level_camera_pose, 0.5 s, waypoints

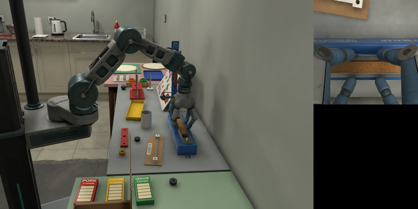R 136 531 1048, 0 100 0, 63 0 78, 59, tips 0 -39 158, 40 0 158, 0 39 158, -39 0 158. Base. Camera 608, 1 39 92, 100 -3 0
R534633512500600500563500578059t500500500i500500500m500500500r500500500 B500500500

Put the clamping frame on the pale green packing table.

R534630512500600500563500577044t500512496i480500494m500483494r519500494
